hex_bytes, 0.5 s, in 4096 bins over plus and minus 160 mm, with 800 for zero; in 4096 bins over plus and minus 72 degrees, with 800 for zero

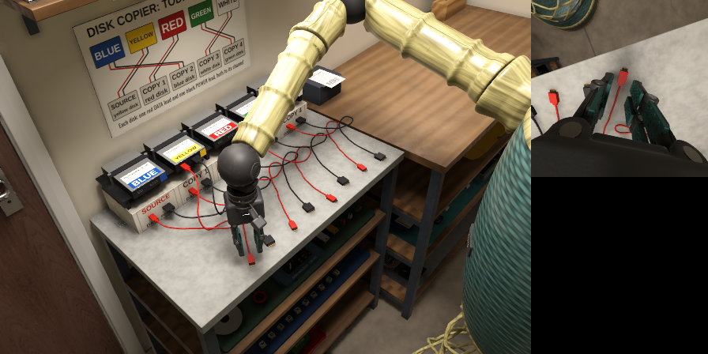R -98 809 711, -1 100 0, -98 -1 -19, 30. Camera 861, -5 65 76, 100 7 0

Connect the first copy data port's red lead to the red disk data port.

7D580C8868008017EAC46
